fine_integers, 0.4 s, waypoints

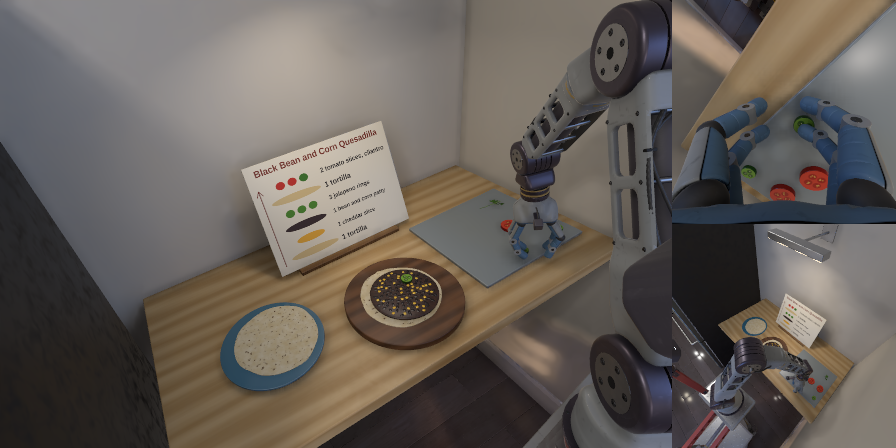R 632 -295 33, -14 -4 -99, 78 61 -13, 36, tips 18 -26 147, 18 26 146, -18 25 146, -18 -26 147. Camera 261 474 698, 71 -42 -57, -58 -80 -14
63219,-29495,3344,-13295,-27264,1499,3565,1831,-2581,14658,1842,2584,14635,-1842,2463,14619,-1842,-2611,14662

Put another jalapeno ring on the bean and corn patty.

62432,-20685,3326,-13261,-27235,1455,3554,1831,-2589,14657,1842,2557,14627,-1842,2863,14719,-1842,-2638,14670
